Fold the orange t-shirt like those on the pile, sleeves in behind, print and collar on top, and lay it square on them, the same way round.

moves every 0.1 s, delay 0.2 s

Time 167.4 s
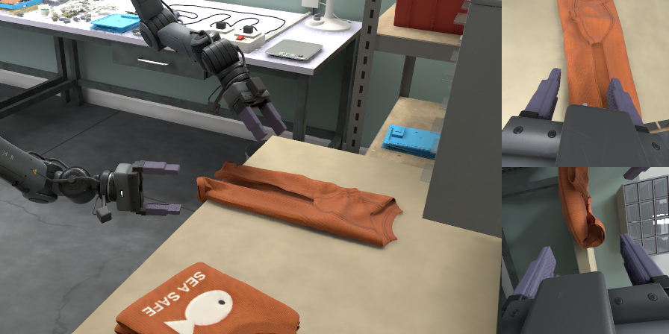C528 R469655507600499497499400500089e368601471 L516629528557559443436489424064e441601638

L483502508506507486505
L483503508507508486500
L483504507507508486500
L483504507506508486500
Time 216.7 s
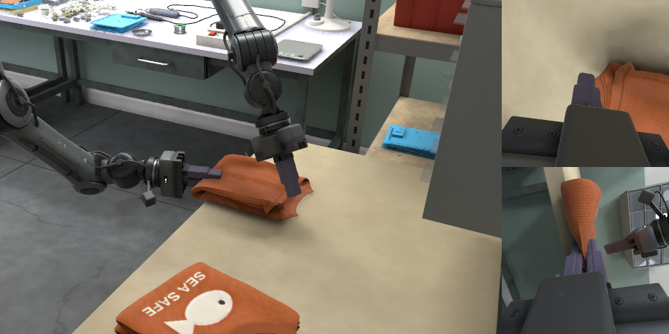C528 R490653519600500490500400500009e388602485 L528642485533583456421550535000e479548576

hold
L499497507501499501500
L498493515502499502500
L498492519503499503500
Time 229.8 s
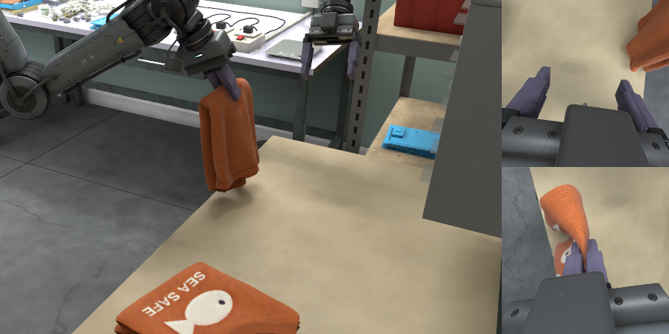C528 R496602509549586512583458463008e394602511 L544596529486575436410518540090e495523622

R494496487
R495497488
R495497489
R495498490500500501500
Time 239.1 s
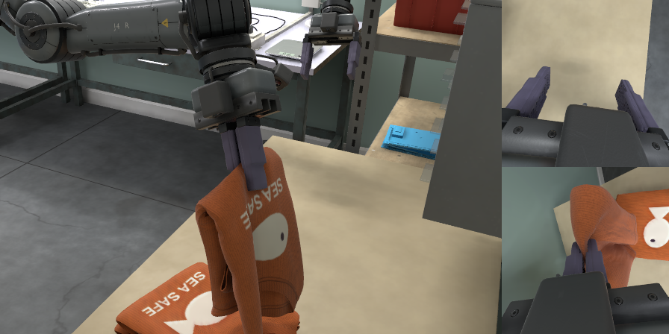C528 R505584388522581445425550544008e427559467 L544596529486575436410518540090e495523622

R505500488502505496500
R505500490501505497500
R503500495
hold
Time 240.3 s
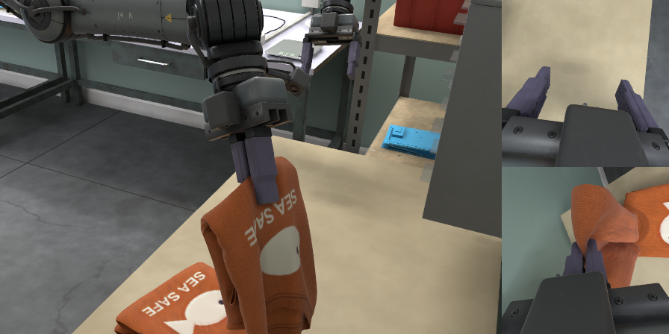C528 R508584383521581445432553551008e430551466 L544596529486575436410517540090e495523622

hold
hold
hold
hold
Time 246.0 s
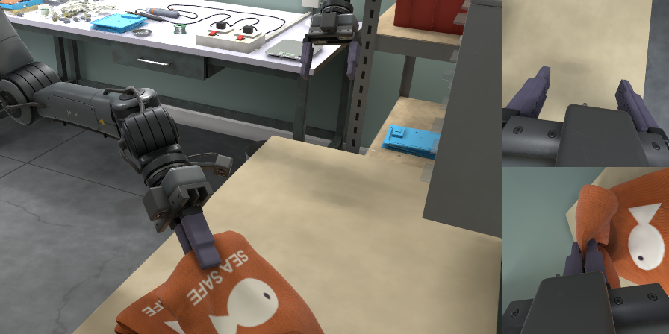C528 R492618395544554428456583534008e403597493 L544596529486575436410517540090e495523622

hold
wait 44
R499501501498500499500
R497502502498500498500
R496504504498500498500
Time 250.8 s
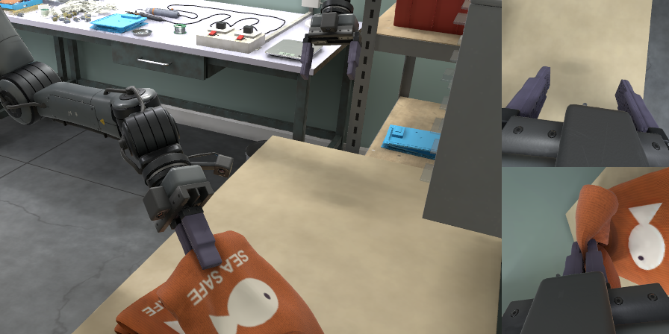C528 R492618395544553428456583534008e403597493 L544596529486575436410518540090e495523622

R495505504498500497500
R494506504497500496500
R493507505497500496500
R493507506497500496500
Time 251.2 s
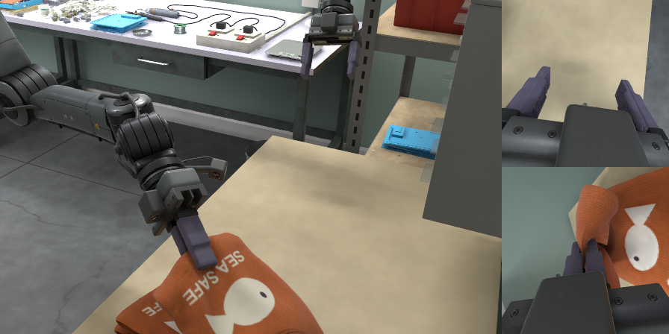C528 R490619396546549426459586531008e400599496 L544596529486575436410517540090e495523622

R493508506496500495500
R492509506496500495500
R491509506496500495500
R491509506495500494500
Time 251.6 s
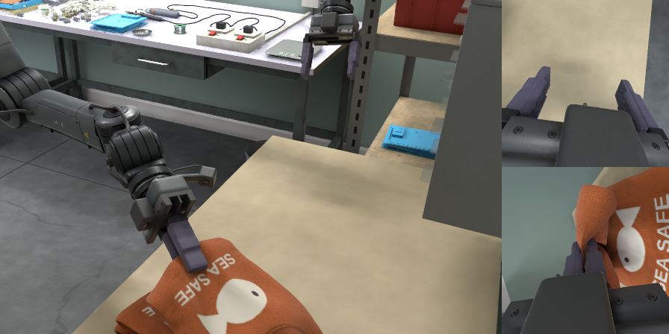C528 R487623399549542424465590526008e395602500 L544596529486575436410517540090e495523622

R492509506495500494500
R492509506495500494500
R492508506495500494500
R492509506496500494500
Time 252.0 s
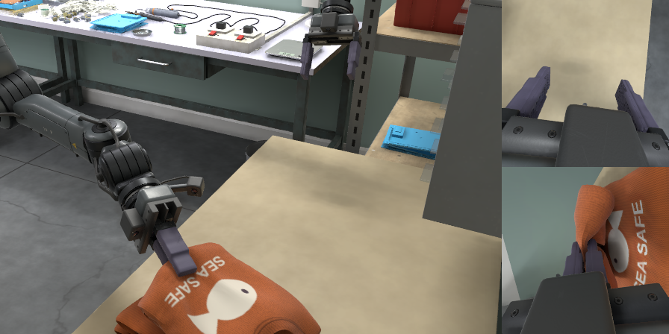C528 R483627402553531421474595519008e387605505 L544596529486575436410517540090e495523622

R493508505496500494500
R494507505495499494500
R493507505495499494500
R494507505496500495500
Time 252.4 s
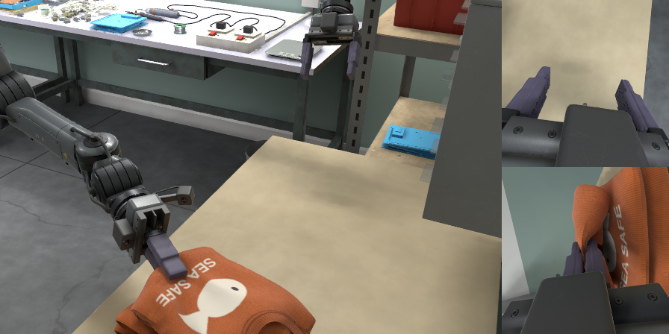C528 R480630404555522419481597514008e383606507 L544596529486575436410517540090e495523622

R495507504497500495500
R496505503497500496500
R496504503497500496500
R496504503498500497500
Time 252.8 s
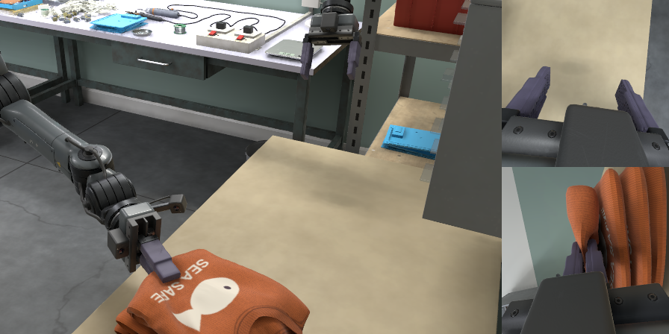C528 R478634406557513419489599508008e380607508 L544596529486575436410518540090e495523622

R497504502498500497500
R498503501
R498503501499500498500
R498502501499500499500
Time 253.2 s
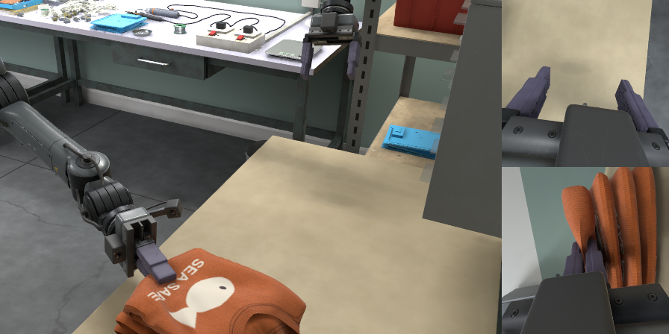C528 R476635407557507418494600505008e379607509 L544596529486575436410517540090e495523622

hold
hold
hold
hold
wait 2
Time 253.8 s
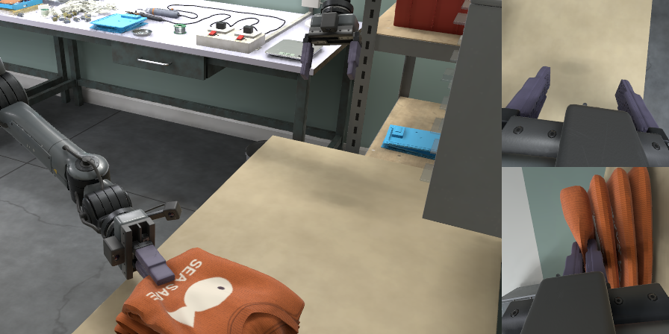C528 R476636407557506418495600504008e379607509 L544596529486575436410518540090e495523622

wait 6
R500500500
hold
hold
hold
R501499501
hold
R501500502
hold
R501500501
R501500501
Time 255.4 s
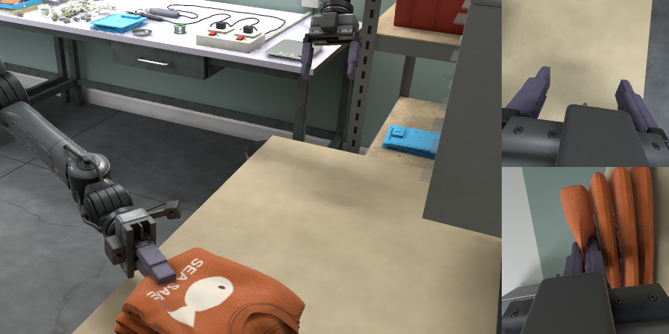C528 R476636408557506418495600504008e379607509 L544596529486575436410518540090e495523622

R500500501501501500510
R500500501501501500504
R500498500500500500513
R500498500
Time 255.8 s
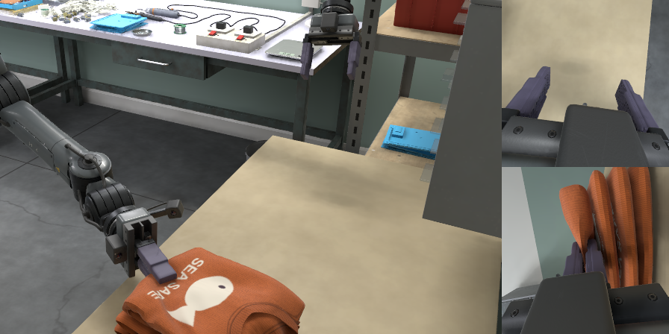C528 R476636408557507418495600505008e379607510 L544596529486575436410517540090e495523622

R500498500500500500520
R500498500500500500500
R500498500500500500515
R500500500
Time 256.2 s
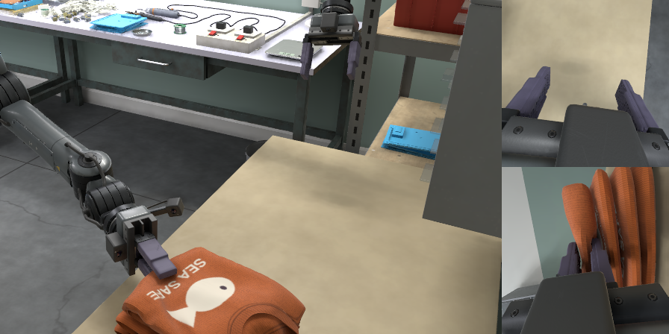C528 R476634408557507418495600504025e379607510 L544596529486575436410517540090e495523622

R500501501500500501505
R500499501
hold
R499501502
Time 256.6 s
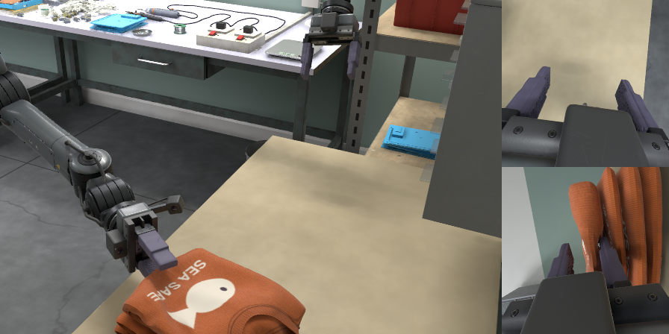C528 R477633408557507418494600504038e379607510 L544596529486575436410518540090e495523622

R498501503500500500503
R496502505
R495503507
R494503507
R494503508
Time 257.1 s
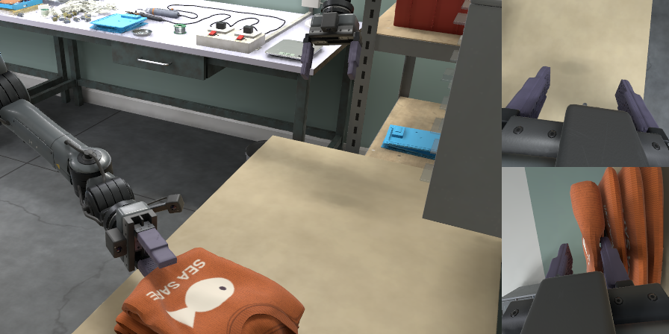C528 R476633409557506418495600503040e378607511 L544596528486575436410518540090e495523622

R494503509
R494503509501500500503
R494503509
R494503509501499501500
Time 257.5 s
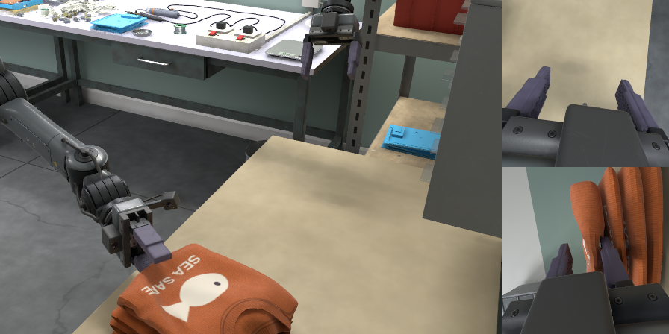C528 R474633412557506418495600503040e376608513 L544596528486575436410518540090e495523622

R493504509
R493504510
R493504510
R493504510501500501503e491501505
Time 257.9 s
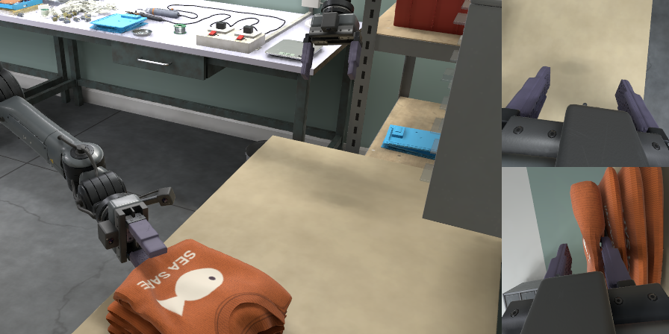C528 R472633415557506418495600504042e373608516 L544596528486575436410518540090e495523622

R493504510
R492504511
R492504511
R493504509
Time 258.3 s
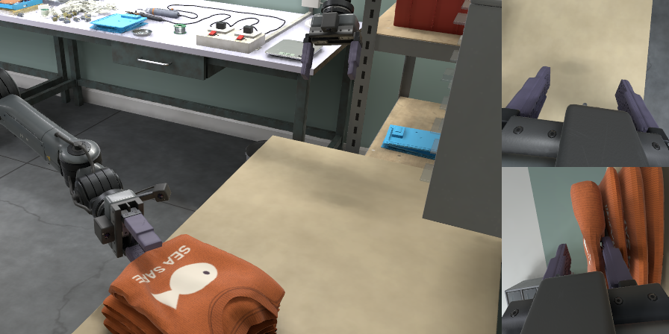C528 R469633418557505418495600503044e370608518 L544596528486575436410518540090e495523622

R495504506
hold
hold
hold
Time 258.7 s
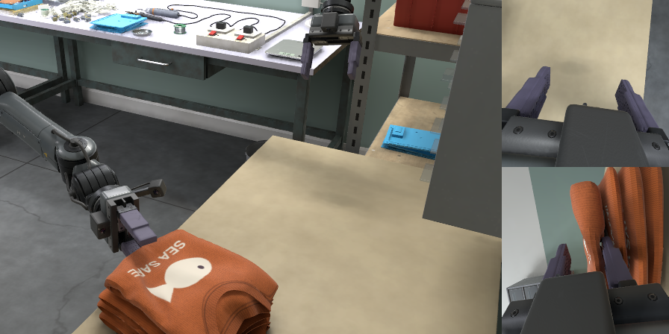C528 R467633421557506418495600504045e368608521 L544596528486575436410518540090e495523622

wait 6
R499504501
R500504500
R500503499
R501503497
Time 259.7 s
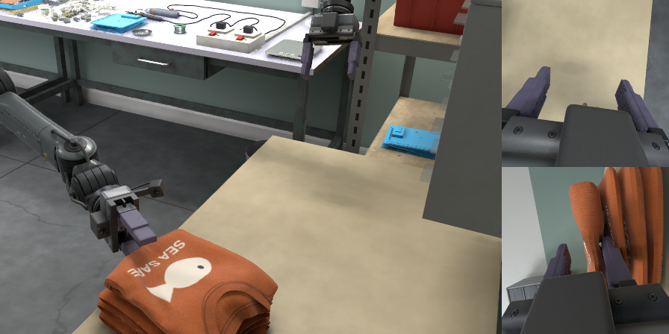C528 R467633421557506418495600504044e368608521 L544596529486575436410518540090e495523622

R503503495
R504503494
R504503494
R504503494
